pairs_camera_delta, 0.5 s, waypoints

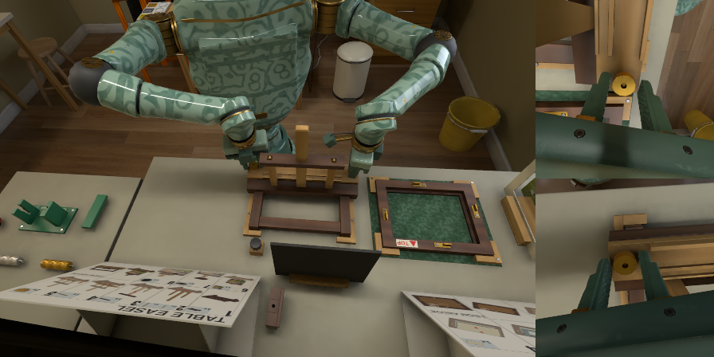R -42 -41 828, 14 47 87, 99 -13 -9, 33. L 232 -29 790, 4 46 89, 24 -87 43, 33. Base. Camera 1584, -8 -58 -81

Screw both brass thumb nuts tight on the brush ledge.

R: position x=+1 y=+0 z=+0 rotation rx=-3.7 ry=-12.5 rz=-23.0 | L: position x=+1 y=+0 z=+1 rotation rx=-1.2 ry=-12.1 rz=-23.3 | base forward=+0 left=+0 turn_left=+0.0
